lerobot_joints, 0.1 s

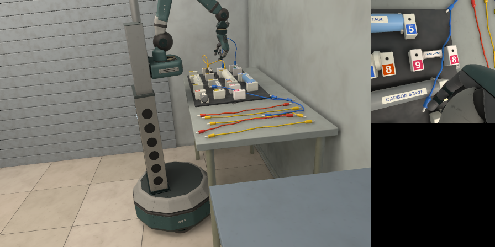R joints 8 6 129 51 54, 378 -8 1044, -37 54 -76, 31 -69 -65, 14, tips 15 26 125, 15 68 126, 6 44 74. Torso joints 686. Base. Camera -169 -1700 1371, 16 91 -39, 97 -22 -10
{"j1.pos": 8.0, "j2.pos": 6.1, "j3.pos": 129.3, "j4.pos": 50.8, "j5.pos": 53.8, "grip.pos": 15, "thumb_x.pos": 14.9, "thumb_y.pos": 26.4, "thumb_z.pos": 124.6, "index_x.pos": 15.1, "index_y.pos": 67.8, "index_z.pos": 125.6, "middle_x.pos": 6.4, "middle_y.pos": 43.6, "middle_z.pos": 74.2, "t1.pos": 686.1, "forward.pos": 0.0, "left.pos": 0.0, "turn_left.pos": 0.0}

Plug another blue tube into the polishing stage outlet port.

{"j1.pos": 10.0, "j2.pos": 6.8, "j3.pos": 130.5, "j4.pos": 52.8, "j5.pos": 65.4, "grip.pos": 15, "thumb_x.pos": 14.8, "thumb_y.pos": 26.6, "thumb_z.pos": 124.6, "index_x.pos": 15.3, "index_y.pos": 68.2, "index_z.pos": 126.1, "middle_x.pos": 6.4, "middle_y.pos": 43.6, "middle_z.pos": 74.2, "t1.pos": 686.1, "forward.pos": 0.0, "left.pos": 0.0, "turn_left.pos": 0.0}
